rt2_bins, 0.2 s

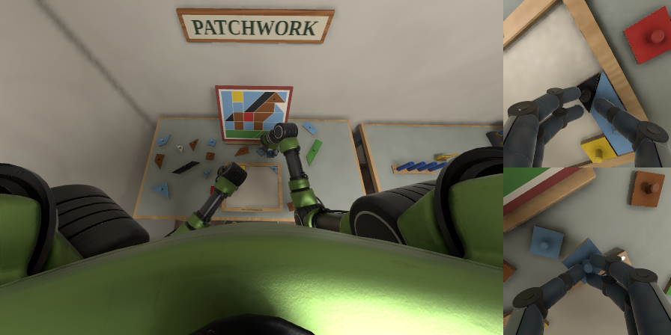R 476 -113 874, -5 -11 -99, -44 -89 12, 2, tips 0 -10 145, 12 11 148, -12 6 146. L 323 88 843, -8 -9 -99, 64 76 -12, 12, tips 0 16 145, 12 -16 146, -12 -11 145. Base. Head -2 69. Camera 88 -2 1674, 36 -1 -93, -4 -100 0

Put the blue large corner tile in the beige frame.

0 109 154 128 129 128 186 255 128 128 128 128 128 128 128 128 128 129 138 141 128 128 140 226 128 128 128 128 128 128 128 124 129 128 128 128 128 128
